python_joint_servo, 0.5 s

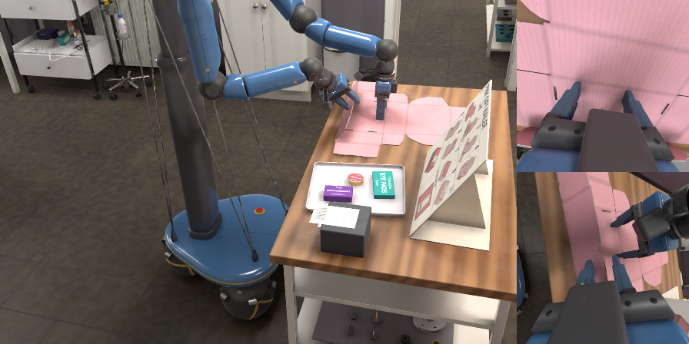R joints -19 -4 105 19 -61 -84, 504 -6 72, 51 47 -73, 82 0 58, 35. L joints -17 36 48 1 -86 17, 603 52 15, -3 0 -100, 0 -100 0, 78. Torso joints 763. Base. Camera 738 -1763 990, -26 79 -56, 96 27 -8
right.servo_j([-0.326, -0.073, 1.826, 0.324, -1.063, -1.460])
right.gripper.move(0.035)
left.servo_j([-0.297, 0.632, 0.839, 0.011, -1.505, 0.299])
left.gripper.move(0.078)
torso.move(0.763)
base.move(0.000, 0.000, 0.000)

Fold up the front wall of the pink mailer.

right.servo_j([-0.303, -0.025, 1.754, 0.354, -1.064, -1.490])
right.gripper.move(0.034)
left.servo_j([-0.296, 0.642, 0.792, 0.015, -1.484, 0.290])
